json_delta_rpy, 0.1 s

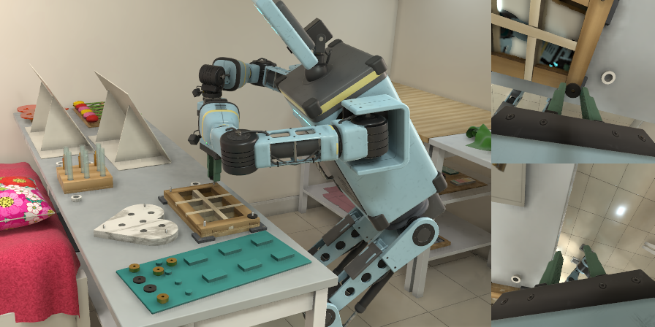R 386 -374 107, -1 0 -100, -71 -71 1, 40. L 426 -79 63, 1 0 -100, 32 -95 1, 28. Base. Camera 708 1622 727, -21 -92 -34, -98 21 3

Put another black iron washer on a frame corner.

{"left": {"position": {"x": -0.1, "y": -0.8, "z": -2.4}, "grip": 0.00}}
